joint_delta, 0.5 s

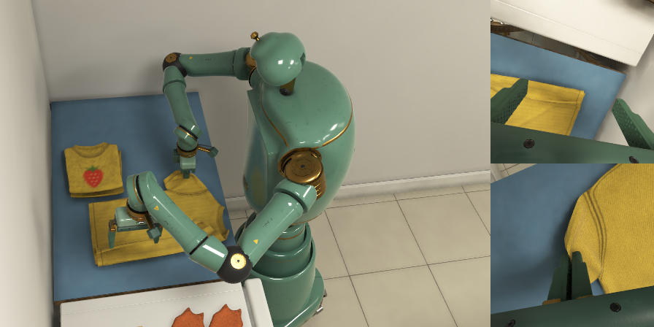R joints 77 33 -96 126 101 -109 135, 327 -112 59, -1 -6 -100, 9 99 -6, 3. L joints 80 44 -56 99 125 -138 15, 531 264 241, 14 2 -99, 99 10 14, 110. Torso joints 320. Base. Camera 578 1247 1620, -22 -65 -73, -97 21 10

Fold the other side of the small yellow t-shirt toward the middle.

R590317478421639435581497 B500500500
